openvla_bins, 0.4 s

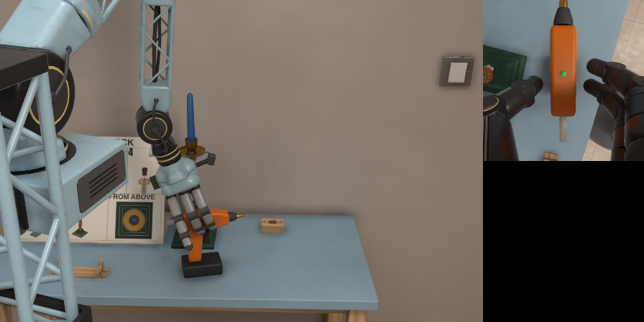R -110 145 1505, 33 84 43, 16 40 -90, 57, tips 0 -41 176, 30 39 178, 0 39 178, -30 123 158. Camera 878, 0 -92 -39

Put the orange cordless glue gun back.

125 120 124 128 128 128 112 128 124 128 128 133 128 128 134 128 128 129 128
